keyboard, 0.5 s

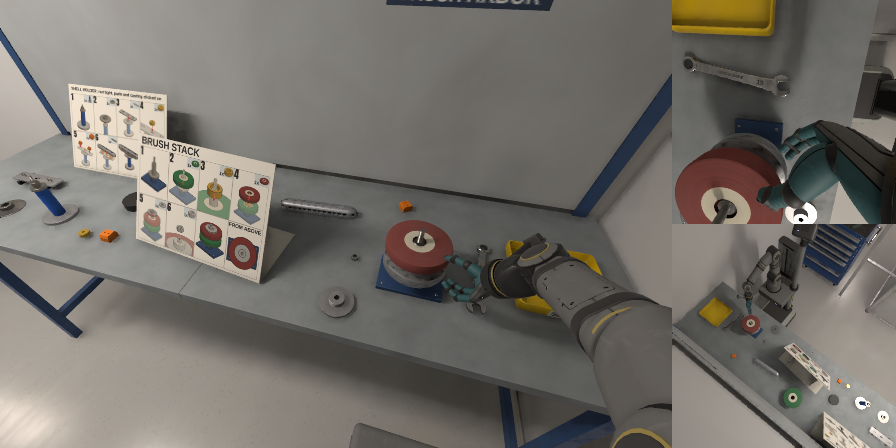R 237 493 387, -49 34 81, 18 94 -29, 48, tips 13 9 104, 17 70 105, 4 69 105. Base. Head 16 43. Camera 624, 0 68 73, 100 0 0

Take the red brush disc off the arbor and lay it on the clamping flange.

> a14 w24 x5 thumb 0 1 0 index 0 -1 0 middle 0 -3 0
